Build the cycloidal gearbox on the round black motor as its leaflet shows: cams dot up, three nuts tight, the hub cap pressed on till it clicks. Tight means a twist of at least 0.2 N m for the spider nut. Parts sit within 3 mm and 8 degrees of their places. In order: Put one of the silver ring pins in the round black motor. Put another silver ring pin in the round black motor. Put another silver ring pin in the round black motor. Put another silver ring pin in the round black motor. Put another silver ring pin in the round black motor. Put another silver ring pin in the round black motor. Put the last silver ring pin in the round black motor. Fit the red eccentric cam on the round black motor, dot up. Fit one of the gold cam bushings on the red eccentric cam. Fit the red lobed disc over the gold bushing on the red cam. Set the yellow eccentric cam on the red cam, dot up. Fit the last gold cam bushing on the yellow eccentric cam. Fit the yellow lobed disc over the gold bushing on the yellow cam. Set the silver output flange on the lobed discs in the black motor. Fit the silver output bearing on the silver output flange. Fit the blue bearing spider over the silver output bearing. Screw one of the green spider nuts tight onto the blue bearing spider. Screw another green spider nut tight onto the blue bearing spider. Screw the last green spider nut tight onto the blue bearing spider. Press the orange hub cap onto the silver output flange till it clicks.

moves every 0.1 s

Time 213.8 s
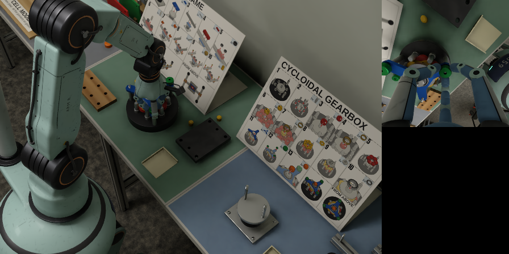C554 R473791479500600500425500434022t500481647i516509647m483510647e439663431

Rt500503498i495497497m505497497
Rt500508496i488493494m512493494
Rt500512494i482490490m517490490
Rt500512494i482490490m517490490
R500499501500512500500t500512494
R500499501500534500500
R500499500500550500500
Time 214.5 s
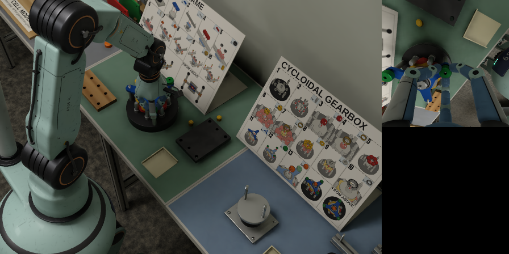C554 R473792479500600500412500453019t500483646i516508647m485509646e439663431

R500499500500555500500i482492490
R500499501500556500500
R500499501499555500500
R500499501499555500500
R500499500500556500500
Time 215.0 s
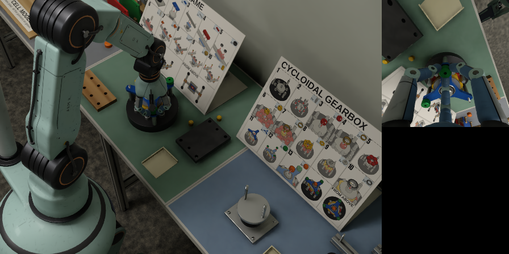C554 R473792479500600500414500552019t500483646i516508647m485509646e439664432

R501499500500556499500
R501499500500556499500
R500499500500556500500
R501499500500555500500
R501499500500556500500
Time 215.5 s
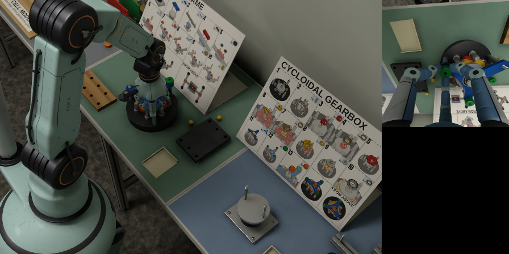C554 R473792479500600500501500600020t500483646i516508647m485509646e439663431

R501499500500555500500i481493490m515489491
R501499500500555500500
R501499500500556500500
R501499500500556500500
R500499499499555500500
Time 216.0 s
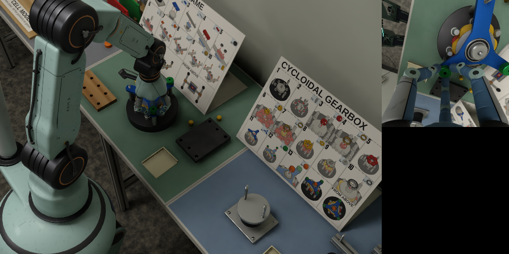C554 R473792479500600500587500550020t500482646i515509647m485509646e439663432

R500499499499555500500
R500499499500555499500
R500499499500555499500
R500499499500555500500
R500499499500556500500
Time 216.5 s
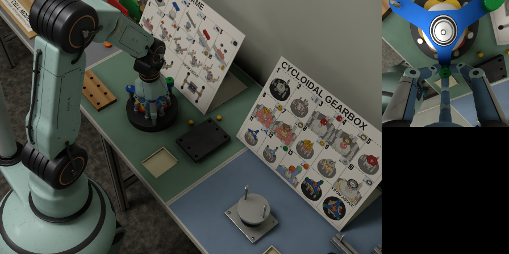C554 R473792479500600500587500451020t500482646i515509647m485509646e439663432

R500499500499556500500
R500499500499556500500
R500499500500556500500
R499499500500555499500
R499499500500555499500
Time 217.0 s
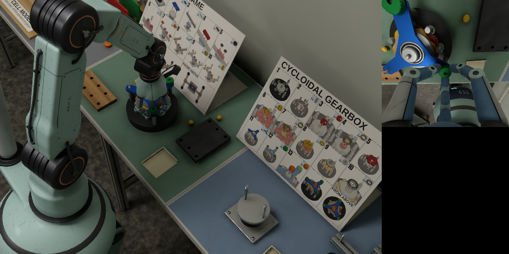C554 R473792479500600500502500400020t500483646i515509647m484509646e439664432

R500499500500543500500
R500499500500521500500
R500499500500506500500t500510495i485494492m514492492
Rt500508496i487495494m512493494
hold
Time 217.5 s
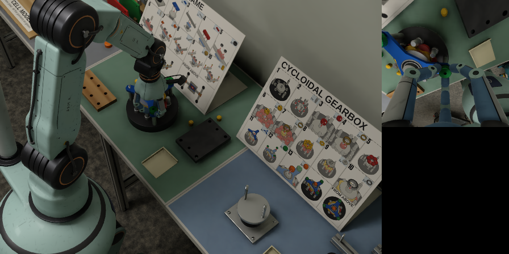C554 R473792479500600500463500407020t500482646i515509647m484509647e439664432

hold
hold
R499498500
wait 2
Rt500507497i489495495m510494495
Rt500502499i496498498m503498498
Rt500499500i501501500m499501500
Rt500497500i503502500m497502500
Rt500495500i504503500m496502500
Rt500493500i506504499m495503500
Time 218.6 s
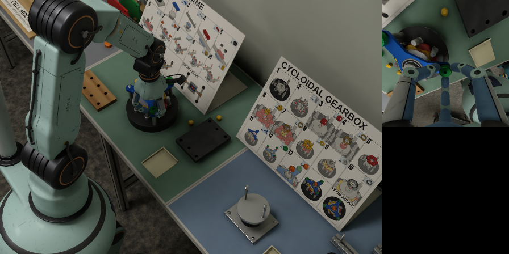C554 R473791479500600500464500407026t500479646i518510647m482510647e438663431

Rt500496500i504502500
hold
R500500500500496500500i501500500
R500500500500477500500
R500500500500457500500
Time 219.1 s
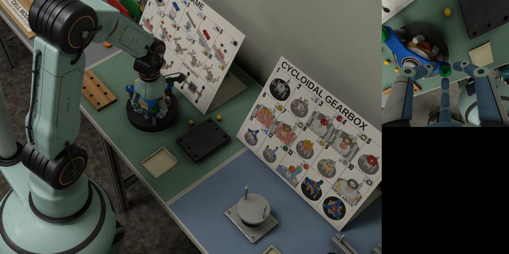C554 R473791479500600500470500405036t500474646i522513647m478513647e438663431

R500500500500448500500
R500500500500446500500
R500500500500446501500
R500500500500445501500
R500500500500445500500
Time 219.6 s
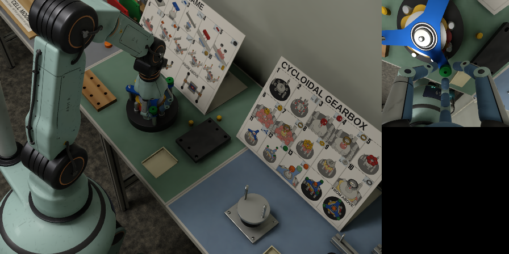C554 R473791479500600500569500428036t500474646i523513647m478513647e439663431

R500500500501446500500
R500500500500445501500
R500500500500446500500
R500500500500446500500
R500500500500447500500
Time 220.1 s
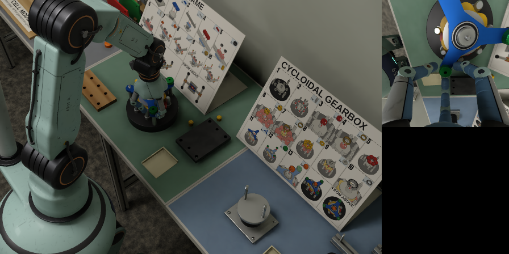C554 R473791479500600500598500521036t500474646i523513647m478513647e438663431

R500500500500446501500
R500500500500446501500
R500500500500446500500
R500500500500446500500
R500500500500446500500
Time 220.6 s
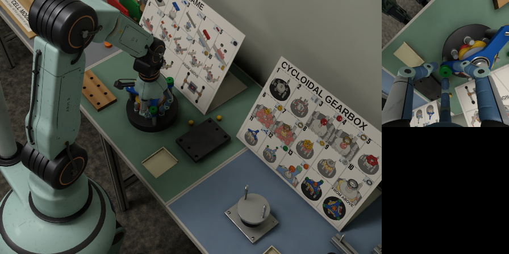C554 R473791479500600500534500594036t500474646i523513647m478513647e438663431

R500500500500446501500
R500500500500446501500
R500500500500449500500
R500500500500468500500
R500500500500489500500
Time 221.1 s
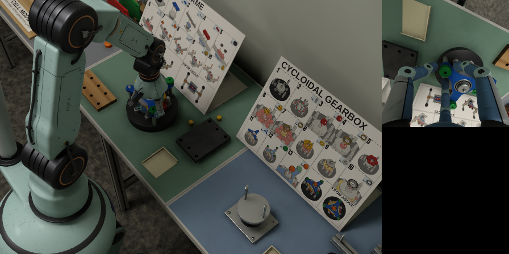C554 R473791479500600500449500586036t500474646i523513647m478513647e439663431

hold
R500500500500500500500
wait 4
R500501500
hold
hold
hold
Rt500505500i495498500m505497500
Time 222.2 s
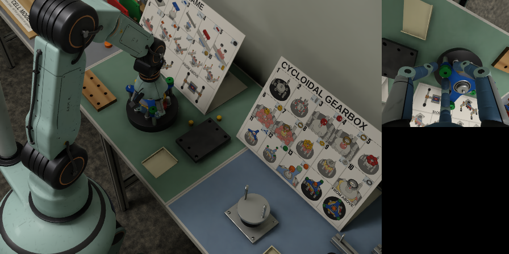C554 R473791479500600500448500585036t500474646i523513647m478513647e439663432

hold
Rt500505500i495497500m505497500
Rt500505500i495497500m505497500
Rt500505500i496497500m505497500
Rt500499500i495497500m501499500
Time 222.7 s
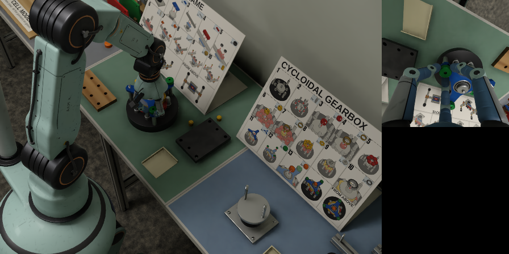C554 R473791479500600500448500585022t500481647i516510647m484509648e439663431

Rt500510495i487492493m514492492
Rt500521489i475485483m526485482
Rt500522488i473485480m528484480
Rt500519490i476487484m525486483
R501500500500512500500
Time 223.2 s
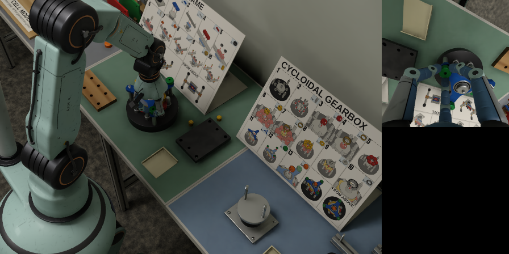C554 R473792479500600500450500586019t500483646i515508646m485509646e439664432

R501500500500533500500
R500500500500548500500t500520489i474487482m526484481
R500500500500552499500t500522487i471486479m528482479
R500500500500552499500t500525485i468485475m531480475
R500500500500552500500i466484474m532479474
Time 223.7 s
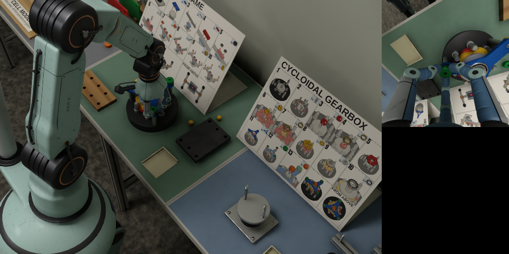C554 R472792479500600500536500593018t500483645i515507646m485509646e439663432

R501500500500553500500t500525485
R501499500500553500500i467485475
R500499500500553500500
R500500500500553500500
R500500500500553500500
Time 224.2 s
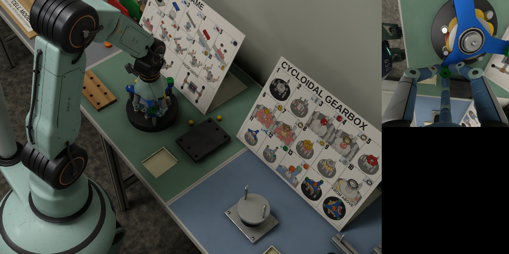C554 R473792479500600500598500521018t500483645i515507646m485509646e439664432

R500499500500552500500
R500500500500546500500i466486475
R500500500500533500500
R500499500500525500500
R501499500499523500500i466487474m531478474
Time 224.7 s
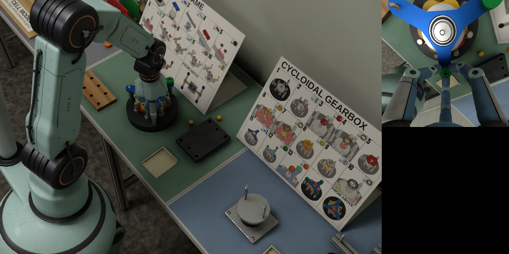C554 R473792479500600500589500454018t500483645i515506646m486510646e439664432

R501500500499522500500
R501500500500522499500
R501499500500522499500
R501499500500522500500i465490475m530476473
R501500500500518500500
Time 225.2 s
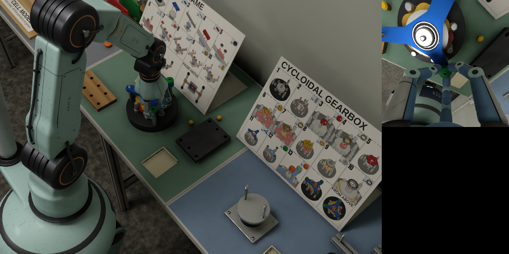C554 R473792479500600500564500423018t500483645i516505646m487511646e439664432

hold
Ri464492475m529474473
hold
hold
R501499500500510500500i463493475m528473473
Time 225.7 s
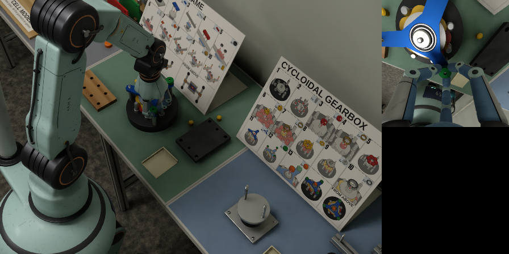C554 R473792479500600500559500419018t500483645i515505646m486511646e439664432

R501499500500518500500
R501499500500514500500
Ri463495475m528472473
hold
hold
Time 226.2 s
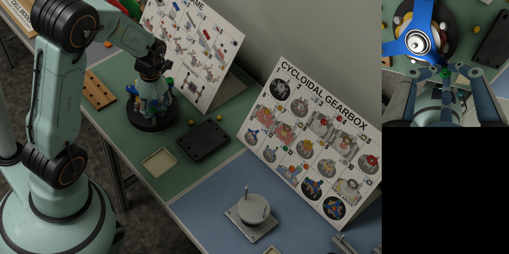C554 R473792479500600500546500411018t500483645i515505645m486511646e439664432

R501499500500510500500i463496475m527471472
R501499500500518500500
R501499500500514499500
R501499500500506499500t501525485i463497475m527470472
hold
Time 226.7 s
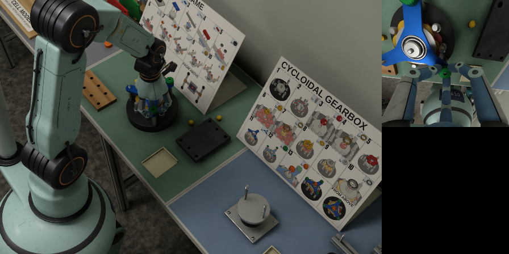C554 R473792479500600500530500405018t500483645i515505645m486511646e439664432

Rt501525485i463498476m527469472
Rt501519490i470495482m525476479
R500499500t500507497i490498496m508491495
R498499499t500499500i501500500m499500500
Rt500497500i502502500m497501500
R499499499t500495500i503503500m495501500
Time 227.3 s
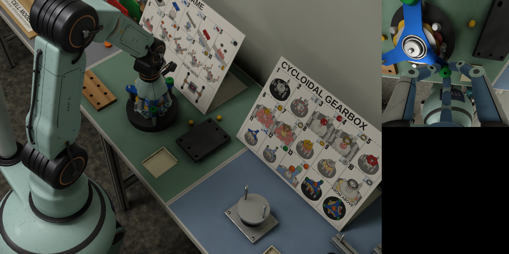C554 R473792479500600500530500405024t500480646i519506646m484513647e439663432

R499492501t500493500i504506500m493501500
R499485505500498500500i505507500
R498483519500484500500i503505500
R497487535500468501500i501502500m499500500
R496493543500458501500t500500501m499499500
